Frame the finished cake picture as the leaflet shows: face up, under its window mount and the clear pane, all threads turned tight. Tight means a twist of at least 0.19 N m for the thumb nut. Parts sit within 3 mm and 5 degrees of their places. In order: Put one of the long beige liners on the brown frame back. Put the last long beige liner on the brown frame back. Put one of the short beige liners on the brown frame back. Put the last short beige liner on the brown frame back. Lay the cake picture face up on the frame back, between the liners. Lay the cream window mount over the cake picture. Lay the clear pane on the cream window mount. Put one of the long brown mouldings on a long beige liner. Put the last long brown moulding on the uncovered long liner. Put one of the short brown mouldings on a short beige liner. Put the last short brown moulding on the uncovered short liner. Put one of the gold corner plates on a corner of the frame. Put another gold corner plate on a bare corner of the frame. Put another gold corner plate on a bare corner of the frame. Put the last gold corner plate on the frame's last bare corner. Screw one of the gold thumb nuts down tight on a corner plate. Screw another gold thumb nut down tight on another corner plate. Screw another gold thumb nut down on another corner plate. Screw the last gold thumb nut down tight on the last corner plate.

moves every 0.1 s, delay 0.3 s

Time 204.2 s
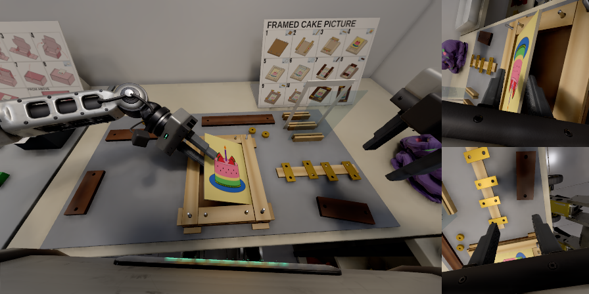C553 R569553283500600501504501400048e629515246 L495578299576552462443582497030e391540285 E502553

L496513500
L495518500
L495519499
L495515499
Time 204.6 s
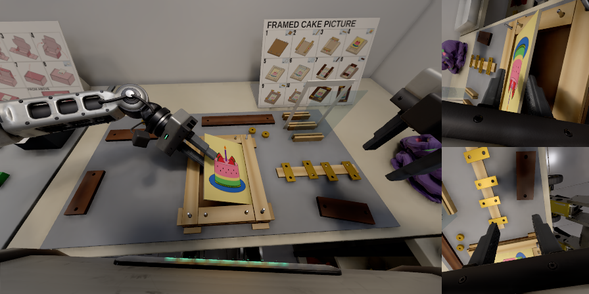C553 R569553283500600501504501400048e629515246 L495579299576552462443582497030e391541285 E502553

L494509499
L492502500
L490496500
L490493500
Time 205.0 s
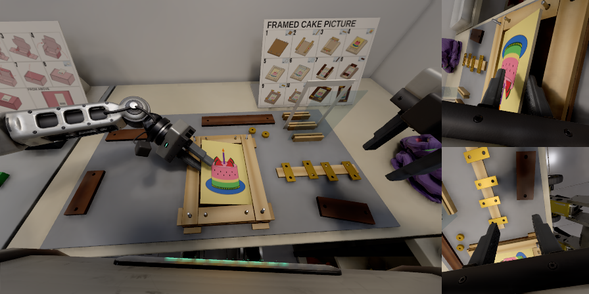C553 R569553283500600501504501400048e629515246 L493586299576552462443582497030e390544283 E502553

L492493499
L495496499
hold
hold
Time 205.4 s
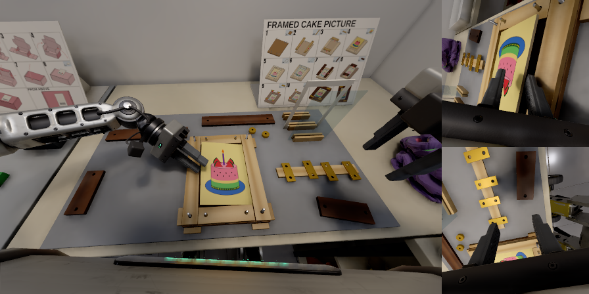C553 R569553283500600501504501400048e629515246 L489586299576552462443582497030e388543281 E502553

hold
L500492500
L501483501500500500504
L506477505504501499500
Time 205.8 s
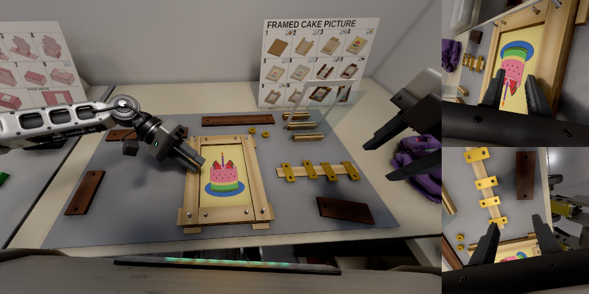C553 R569553283500600501504501400048e629515246 L488585299576552462443582497030e387542280 E502553

L512477509508503498500
L518484513513504497500e512493516
L523494516516505496500
L525499518518505496500
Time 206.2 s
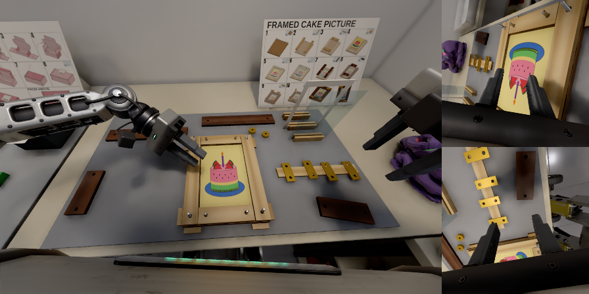C553 R569553283500600501504501400048e629515246 L489577300577553463443582501034e387540281 E502553

L525499519518505496500
L525499518518506495500
L525499518518505495500
L525499518517505496500
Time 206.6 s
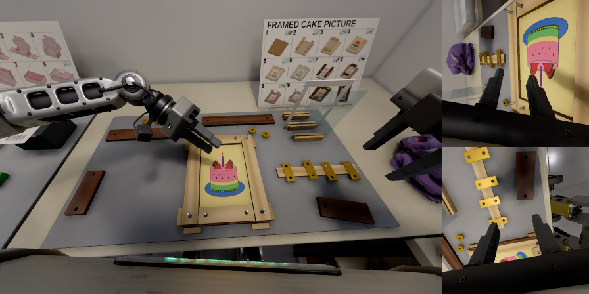C553 R569553283500600501504501400048e629515246 L499574307577557471449582525034e393539288 E502553

L525498519517505496500
L525499519518505496500
L525499518518505496500
L525498518518505495500
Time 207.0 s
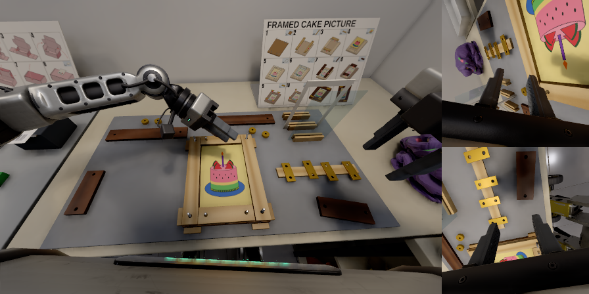C553 R569553283500600501504501400048e629515246 L510574315579558479458575550034e401540295 E502553

L525498518518505495500
L525498518518505496500
L525498518517505496500
L525498518517506496500
